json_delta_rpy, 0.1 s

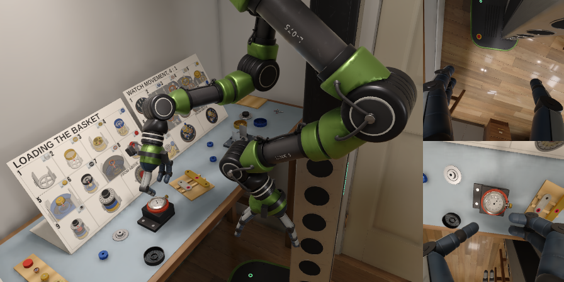R 312 194 964, 0 0 -100, 4 -100 0, 46, tips 0 -32 130, 12 31 131, -12 31 131. L -16 222 914, 2 -1 -100, -100 -4 -2, 126, tips 0 75 145, 12 -74 147, -12 -74 147. Base. Camera -200 901 1649, 36 -77 -53, -92 -38 -7

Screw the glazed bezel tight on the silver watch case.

{"right": {"position": {"x": -5.6, "y": 1.5, "z": 7.6}}}
